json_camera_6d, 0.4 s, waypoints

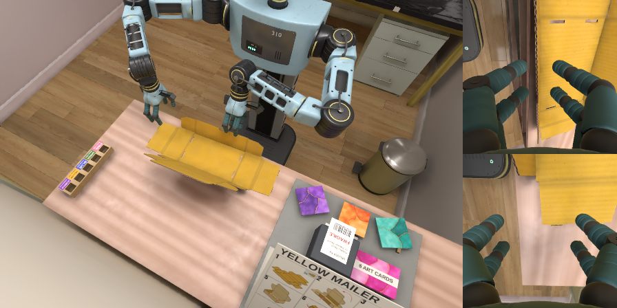R -265 -164 1034, 6 50 86, -43 80 -43, 79, tips 19 -48 131, 19 48 131, -19 47 131, -19 -47 131. L 8 -95 983, -13 71 70, -39 61 -69, 27, tips 19 22 131, 19 -22 131, -19 -22 131, -19 21 131. Base. Camera 911, 0 -48 -88
{"right": {"position": [-0.265, -0.164, 1.034], "rotation": [0.902, 0.341, -0.264, -0.427, 0.796, -0.430], "gripper": 0.079, "thumb": [0.019, -0.048, 0.131], "index": [0.019, 0.048, 0.131], "middle": [-0.019, 0.047, 0.131], "ring": [-0.019, -0.047, 0.131]}, "left": {"position": [0.008, -0.095, 0.983], "rotation": [0.914, 0.356, -0.195, -0.385, 0.611, -0.691], "gripper": 0.027, "thumb": [0.019, 0.022, 0.131], "index": [0.019, -0.022, 0.131], "middle": [-0.019, -0.022, 0.131], "ring": [-0.019, 0.021, 0.131]}, "base": [0.000, 0.000, 0.000]}

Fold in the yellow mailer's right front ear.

{"right": {"position": [-0.240, -0.150, 1.031], "rotation": [0.906, 0.333, -0.262, -0.419, 0.799, -0.431], "gripper": 0.079, "thumb": [0.019, -0.048, 0.131], "index": [0.019, 0.048, 0.131], "middle": [-0.019, 0.048, 0.131], "ring": [-0.019, -0.048, 0.131]}, "left": {"position": [0.001, -0.057, 1.025], "rotation": [0.916, 0.351, -0.193, -0.381, 0.616, -0.690], "gripper": 0.017, "thumb": [0.019, 0.017, 0.131], "index": [0.019, -0.017, 0.131], "middle": [-0.019, -0.017, 0.131], "ring": [-0.019, 0.016, 0.131]}, "base": [0.000, 0.000, 0.000]}
